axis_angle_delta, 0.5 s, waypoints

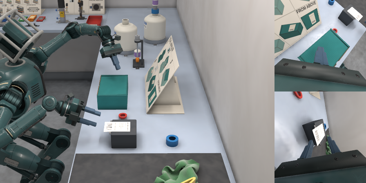R 465 -391 114, 93 -2 -38, 38 -2 93, 48. L 556 23 166, 35 -55 -76, -84 -54 1, 0. Base. Camera 609 -1720 978, 2 88 -48, 100 -3 0

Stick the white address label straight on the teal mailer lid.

right position: 3.1 -0.7 -2.2; rotation: 0.13 -0.99 -0.03 1.8
left position: 0.0 0.0 0.0; rotation: 0.44 0.33 -0.84 0.1; gripper: 0.1
base: 0.0 0.0 0.0
